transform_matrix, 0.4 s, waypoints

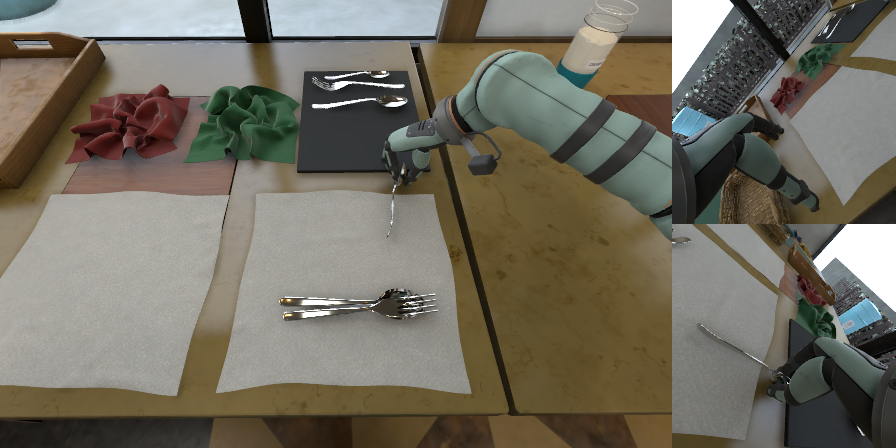R 622 -102 21, 0 0 -100, 38 93 0, 2, tips 13 27 105, 17 40 105, 3 42 105. L 345 442 186, 0 0 -100, -100 0 0, 81, tips 13 10 103, 18 -89 104, 3 -89 105. Base. Head 0 35. Camera 259 1 421, 56 0 -83, 0 -100 0
right matrix: -0.927 0.376 -0.004 0.622 0.376 0.927 0.005 -0.102 0.005 0.003 -1.000 0.021; gripper: 0.002; thumb: 0.013 0.027 0.105; index: 0.017 0.040 0.105; middle: 0.003 0.042 0.105
left matrix: -0.001 -1.000 -0.002 0.345 -1.000 0.001 -0.001 0.442 0.001 0.002 -1.000 0.186; gripper: 0.081; thumb: 0.013 0.010 0.103; index: 0.018 -0.089 0.104; middle: 0.003 -0.089 0.105
base: 0.000 0.000 0.000
head: 0.001 0.618

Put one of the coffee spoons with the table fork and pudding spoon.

right matrix: -0.927 0.376 -0.004 0.622 0.376 0.927 0.004 -0.102 0.005 0.003 -1.000 0.036; gripper: 0.000; thumb: 0.013 0.034 0.103; index: 0.017 0.037 0.103; middle: 0.004 0.041 0.104
